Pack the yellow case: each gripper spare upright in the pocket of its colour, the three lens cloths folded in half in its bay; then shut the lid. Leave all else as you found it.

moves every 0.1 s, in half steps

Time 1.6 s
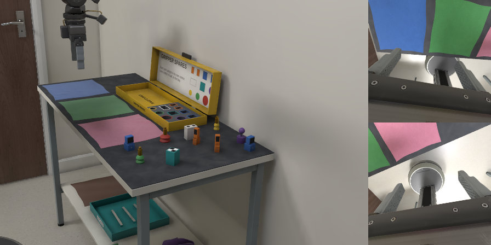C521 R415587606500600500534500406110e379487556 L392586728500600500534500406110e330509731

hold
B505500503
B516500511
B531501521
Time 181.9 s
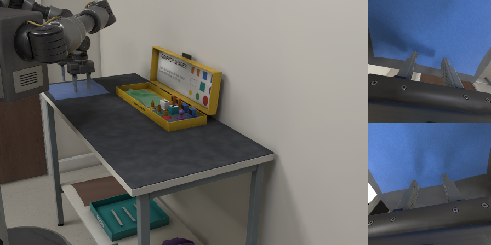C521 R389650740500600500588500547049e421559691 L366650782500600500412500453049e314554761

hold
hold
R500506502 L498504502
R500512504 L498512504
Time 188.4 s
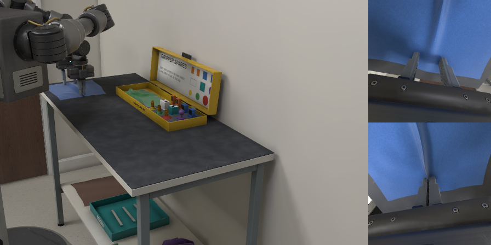C521 R389656740500600500588500547002e419563692 L366656782500600500412500452041e315558761

hold
L500504500
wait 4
L500506500500500500494
hold
hold
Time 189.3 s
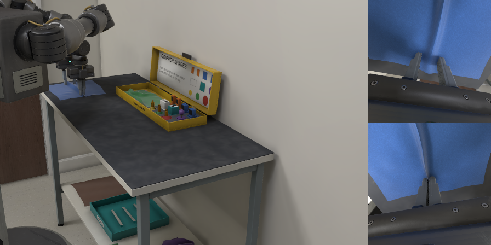C521 R389656740500600500588500547002e419563692 L366656782500600500412500452028e315558761

hold
L500506500500500500493
hold
hold
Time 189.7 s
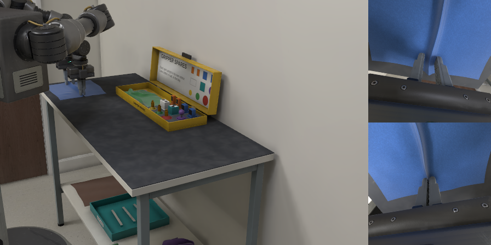C521 R389656740500600500588500547002e419563692 L366656782500600500412500452022e315558761

L500506500500500500493
hold
hold
hold
L500506500498500500492
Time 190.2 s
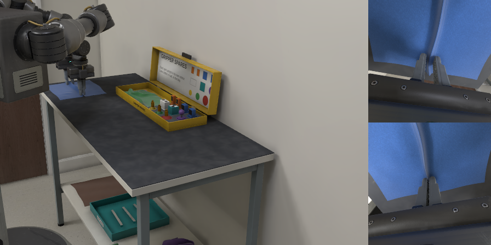C521 R389656740500600500588500547002e419563692 L366656782500600501412500452016e315558761

L500506500498500500492
L500506500500500500495
hold
hold
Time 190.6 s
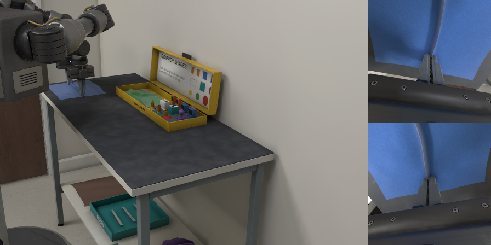C521 R389656740500600500588500547002e419563692 L366656782500600500412500452002e315558761

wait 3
R500498500 L500500500
R500490500 L500494500
R500478500e500478498 L500480500
R500468500e498470498 L500468500
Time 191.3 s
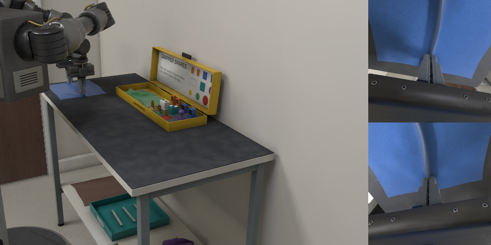C521 R389653740500600500588500547002e420562692 L366653782500600500412500452002e314557761

R500460500 L498458500
R498456500 L498456498498500502500
R500454500500498500500 L500454498
R502452498 L502454498
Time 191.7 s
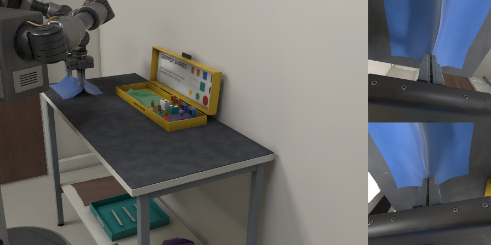C521 R389644740500600500588500548002e420555691 L366644782500600499412499452002e314551761

R502446498500498500500 L500446498
R502442496500498500500e499450490 L498442496500498500500
R504438496500496500500e497438486 L500436494500496500500
R506436496500496500500 L498436492500494500500
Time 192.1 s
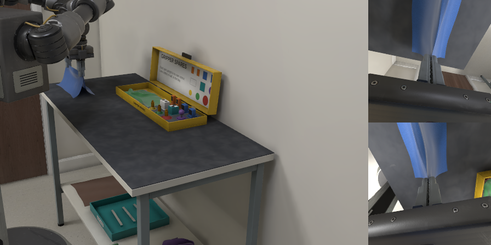C521 R390632740500600500587500550002e420545689 L366632781500600500413500451002e312544759

R506434496500494500500 L500434492e495452486
R508434497 L500434492500496500500
R506438496500496500500e493450484 L500438492500496502500
R504444496500496500500e489448483 L498444494500494502500
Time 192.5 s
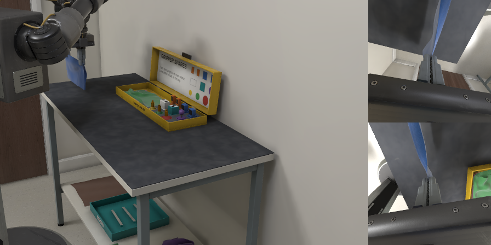C521 R391619739500600501585499553002e420535686 L366619779499600500415499448002e311535757

R502460496498496500500e489462487 L498460496
R502474498 L500474498
R502488500 L500488498
hold
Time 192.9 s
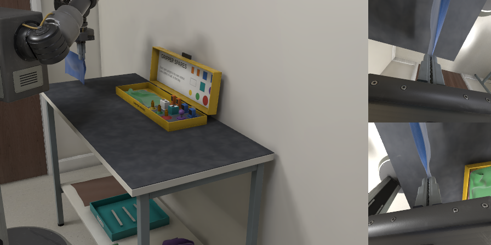C521 R391614739500600500584500554002e418530684 L366614779499600500415499447002e311531755

hold
hold
L500500500
hold
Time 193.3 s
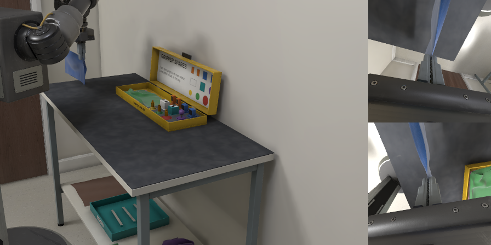C521 R391614739500600500584500554002e418530684 L366614779499600500415499447002e311531755

hold
hold
hold
hold
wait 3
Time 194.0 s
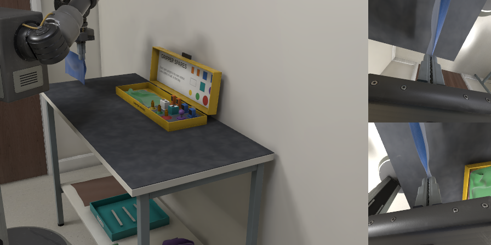C521 R391614739500600500584500554002e418530684 L366615779499600500415499447002e311531755

B500500496
B500500484
B500500468
R504500498 L506500498 B500500452
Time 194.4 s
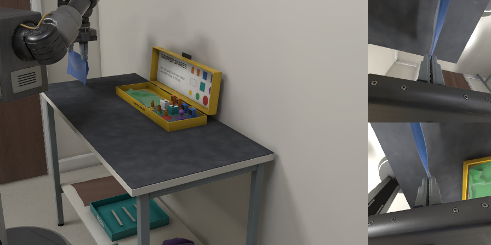C521 R394614737501600500586500551002e421530680 L370615778500600499414499450002e317531756

R506500496 B500500441
R506500496 L506498496 B500500435
R502498498502500500500 B500500433
B500500436
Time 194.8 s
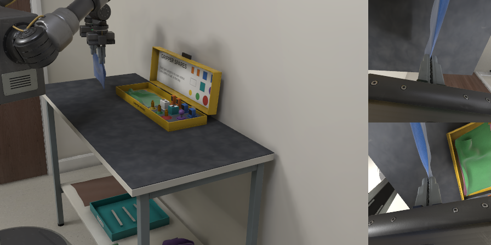C521 R418614721500600500595500532002e431530661 L403615766499600500405499469002e344531756

B500500444
L498500500 B500500455
B500500470
R496500502 L496500502 B500500487
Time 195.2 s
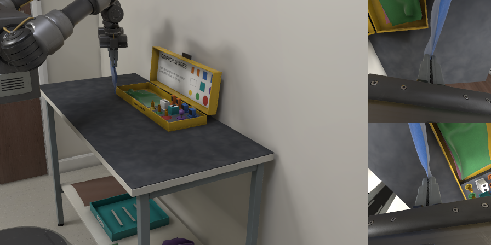C521 R431614707500600501598500518002e436530646 L423615754499600500402499482002e363531752

R494500504 L494500504
hold
hold
hold
